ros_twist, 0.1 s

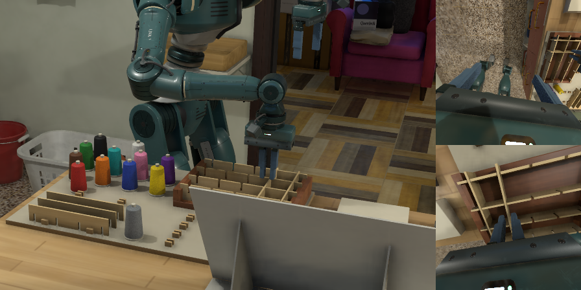R 468 -388 93, 0 0 -100, -97 -23 0, 13. L 410 -75 323, 0 0 -100, 0 -100 0, 110. Base. Camera 1154 -1819 772, -47 81 -36, 86 51 3

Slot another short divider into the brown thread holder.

right_twist: {linear: {x: -0.119, y: -0.108, z: 0.114}, angular: {x: 0.00, y: -0.02, z: 0.72}}
right_gripper: {position: 0.028}
left_twist: {linear: {x: 0.000, y: 0.000, z: 0.000}, angular: {x: 0.00, y: 0.00, z: 0.00}}
left_gripper: {position: 0.110}
cmd_vel: {linear: {x: 0.000, y: 0.000}, angular: {z: 0.00}}
